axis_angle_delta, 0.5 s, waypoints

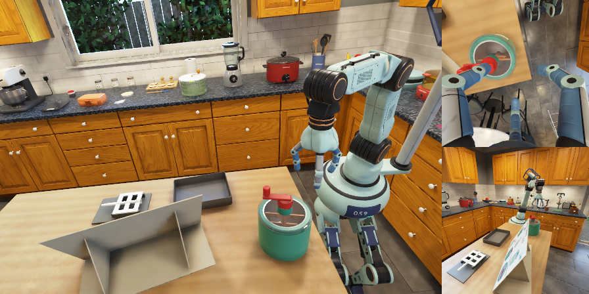R 306 -334 292, 0 1 -100, 67 75 1, 86, tips 0 -55 147, 43 25 147, -43 25 147. Base. Camera 894 -545 742, -86 -7 -51, -3 100 -9

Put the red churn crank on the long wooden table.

position: -0.8 -7.5 -2.4; rotation: -0.01 -0.01 -1.00 21.1; gripper: 7.1; thumb: 0.0 1.2 -0.1; index: -1.0 -0.5 -0.2; middle: 1.0 -0.5 -0.2
base: 0.0 0.0 0.0
